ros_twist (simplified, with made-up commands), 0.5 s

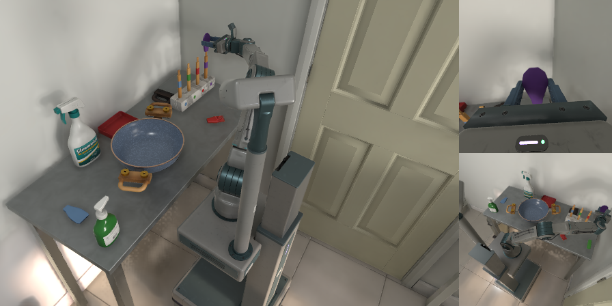R 582 -533 269, 98 2 -18, 2 -100 0, 50. Base. Camera -353 765 1108, 36 -61 -71, -83 -56 6

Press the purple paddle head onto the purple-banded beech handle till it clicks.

twist: {linear: {x: 0.000, y: -0.001, z: -0.020}, angular: {x: 0.00, y: 0.00, z: 0.00}}
gripper: {position: 0.033}
cmd_vel: {linear: {x: 0.000, y: 0.000}, angular: {z: 0.000}}
